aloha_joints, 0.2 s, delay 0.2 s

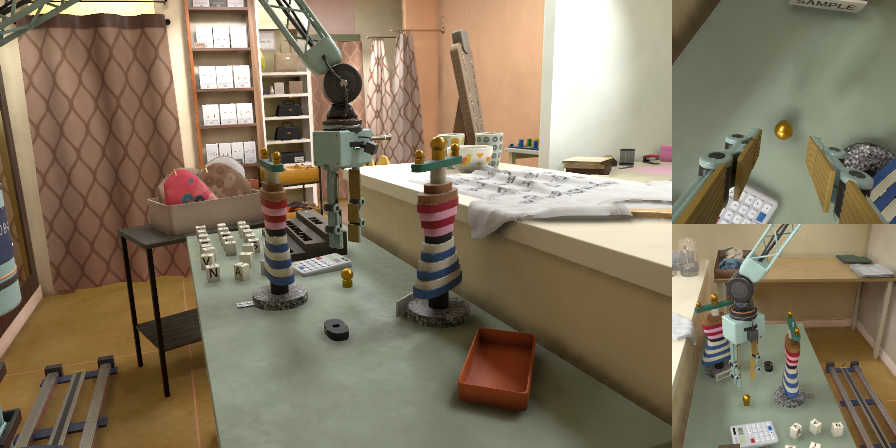R joints 13 58 88 0 35 -135, 881 -200 127, -1 0 -100, -85 -53 1, 55. Torso joints 254. Base. Camera 503 -1323 416, 29 93 -22, 95 -31 -4
[0.230, 1.013, 1.527, -0.004, 0.614, -2.352, 0.31, 0.254, 0.000, 0.000, 0.000]

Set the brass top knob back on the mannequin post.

[0.231, 1.049, 1.536, 0.001, 0.554, -2.398, 0.31, 0.254, 0.000, 0.000, 0.000]
